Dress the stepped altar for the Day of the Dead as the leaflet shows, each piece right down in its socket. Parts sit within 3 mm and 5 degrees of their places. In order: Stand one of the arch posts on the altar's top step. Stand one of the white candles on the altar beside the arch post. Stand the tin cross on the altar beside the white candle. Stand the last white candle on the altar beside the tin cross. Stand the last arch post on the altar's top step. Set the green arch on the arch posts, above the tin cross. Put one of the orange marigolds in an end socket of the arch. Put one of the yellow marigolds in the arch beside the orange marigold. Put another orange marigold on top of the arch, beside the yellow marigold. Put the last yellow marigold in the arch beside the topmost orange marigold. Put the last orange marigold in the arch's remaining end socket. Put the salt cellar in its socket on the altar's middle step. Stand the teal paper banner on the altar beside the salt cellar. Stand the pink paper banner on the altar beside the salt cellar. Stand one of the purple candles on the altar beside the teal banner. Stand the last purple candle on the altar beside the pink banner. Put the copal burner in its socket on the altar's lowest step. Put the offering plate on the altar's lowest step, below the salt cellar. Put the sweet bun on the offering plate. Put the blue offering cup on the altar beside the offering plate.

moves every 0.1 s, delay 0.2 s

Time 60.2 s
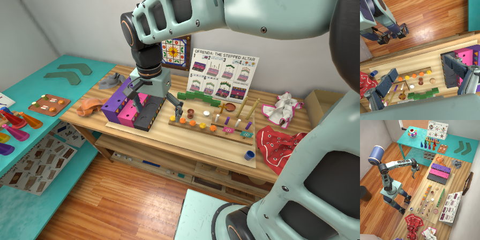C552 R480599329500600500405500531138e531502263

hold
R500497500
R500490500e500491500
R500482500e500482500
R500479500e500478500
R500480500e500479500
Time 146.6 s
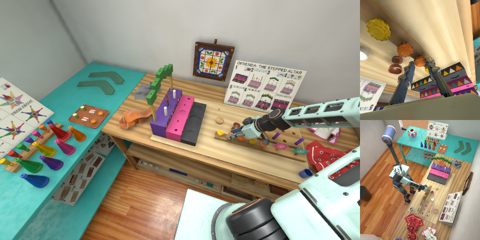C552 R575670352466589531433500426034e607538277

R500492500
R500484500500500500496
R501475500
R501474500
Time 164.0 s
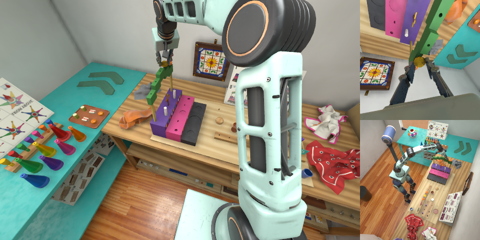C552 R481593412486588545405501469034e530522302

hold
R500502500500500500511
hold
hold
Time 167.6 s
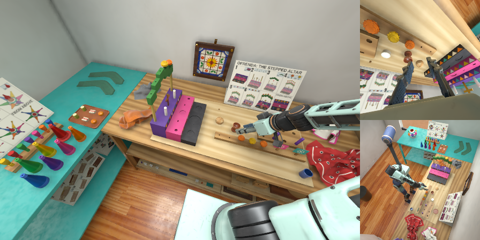C552 R585653345475587543414500449045e600524259

R507527502
R498522508
R495519509
R496515507
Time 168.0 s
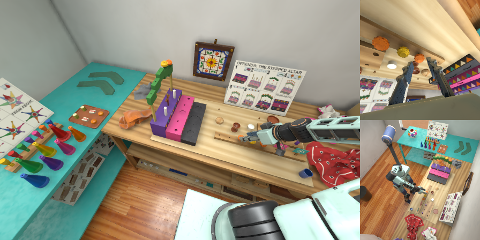C552 R590665344475587543414500449045e608533263

R497510504
R498505502
R500502501
hold
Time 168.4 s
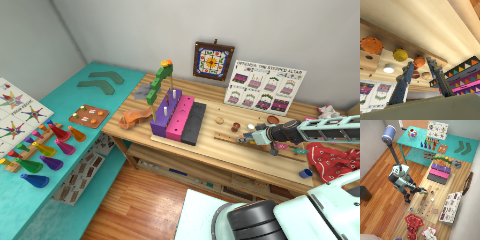C552 R588670347475587543414500450045e610537267

hold
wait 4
R499500500500500500487
hold
R500500500
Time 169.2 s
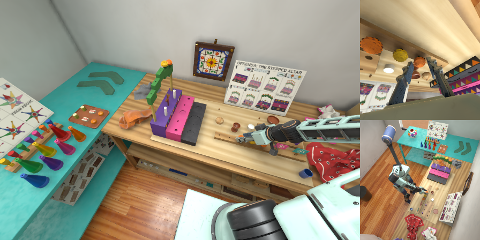C552 R588670347475587543414500450044e610537267

hold
R500497500
R500492500
R500484500500500500496
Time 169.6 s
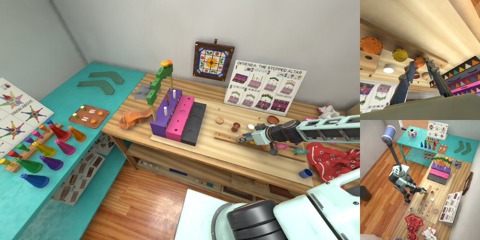C552 R588670347475587543414500450034e609536267

R500475500
R500474500
R501481500
R500489500
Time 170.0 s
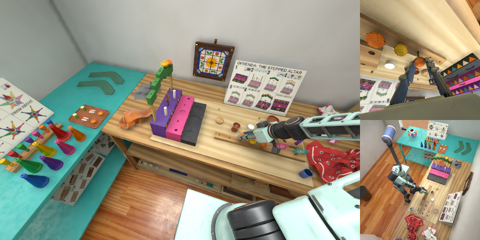C552 R589661347476587543414501450034e605529264

hold
R500499500
hold
hold
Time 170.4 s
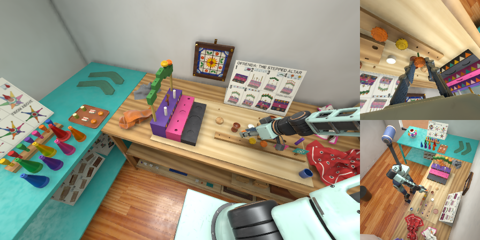C552 R589657347475587543414500450034e603528262

R499494500
R498487501
R491476504
R483468508
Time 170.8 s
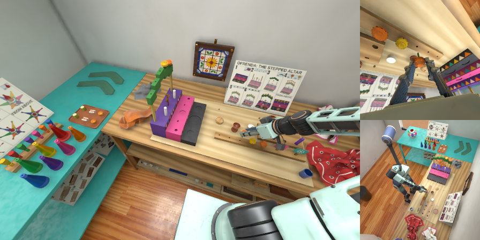C552 R588653347476587543414500450034e602526261

R473464512
R467463515500501500500
R464464516
R463465516500501501500
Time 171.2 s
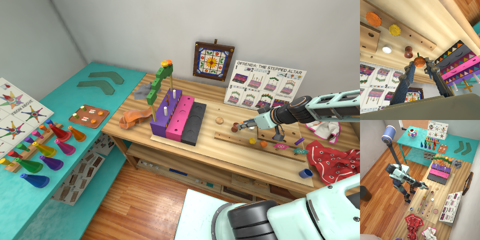C552 R576637353477587543413501451034e589515261

R462466517
R461468518501501501500
R460469518501502501500
R460469518
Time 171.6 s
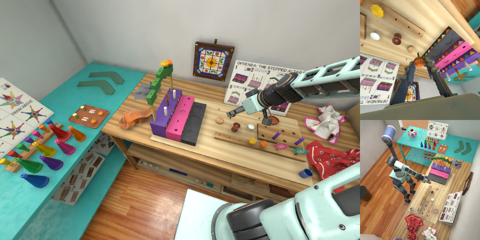C552 R559623360477587544412501453034e573507262

R459470519500501501500
R459472519500501501500
R459472519
R459472518501501500500
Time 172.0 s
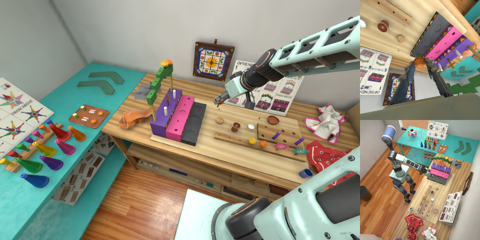C552 R541609368477587544411500454034e559503262

R458472519501502501500
R457473519
R457474519500501501500
R457474519
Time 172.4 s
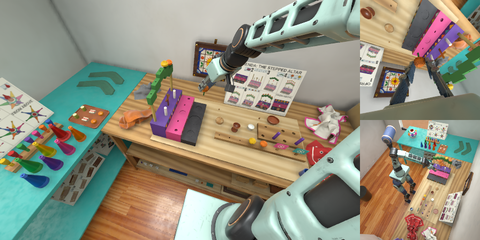C552 R522597376478587545410500456034e552502265

R457475519501501500500
R456476520501502500500
R456477520
R456477520
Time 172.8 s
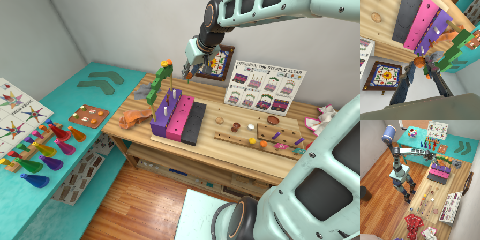C552 R503586385479587545409500458034e548504272

R455479520501501501500
R455481519
R460487517
R467494514
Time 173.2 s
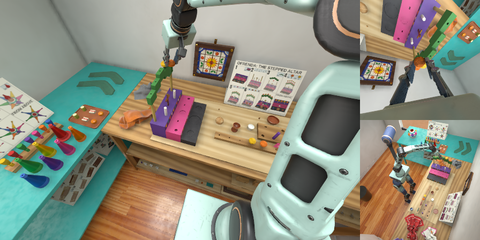C552 R486578392480587546409500459034e542509284

R480504509
R491511504
R498511501
R500508500
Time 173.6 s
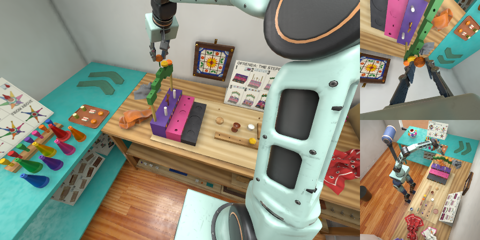C552 R476580397479586546409500460034e538512290

hold
hold
hold
R500501500
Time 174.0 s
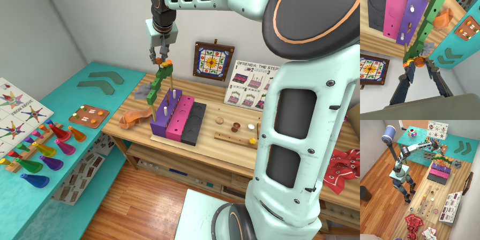C552 R477581397479586546409500459034e538512291

R500501500
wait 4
R500501499
R500502499
R500503499
